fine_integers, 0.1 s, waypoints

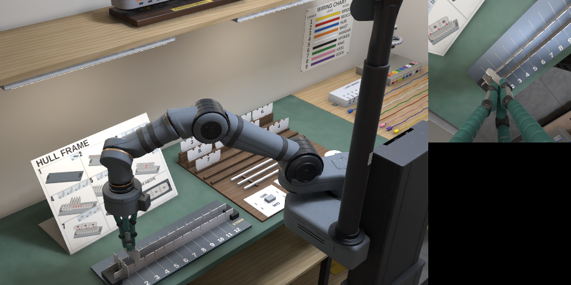R 372 542 107, 0 -2 -100, 0 -100 2, 5. Base. Camera -616 1095 1125, 64 -56 -53, -65 -76 1
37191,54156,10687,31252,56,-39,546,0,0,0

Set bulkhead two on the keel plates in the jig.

37282,54183,8891,31327,-80,51,0,-1,-42,-1
